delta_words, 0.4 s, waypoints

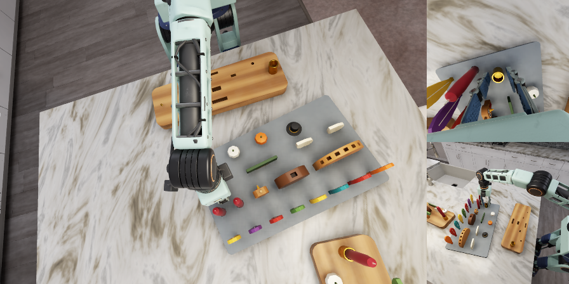R -98 647 80, 0 100 1, -41 -1 91, 45. Camera 700, -17 94 31, 98 17 0

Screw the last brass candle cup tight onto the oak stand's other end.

R down 2 tipaway 0 close 21
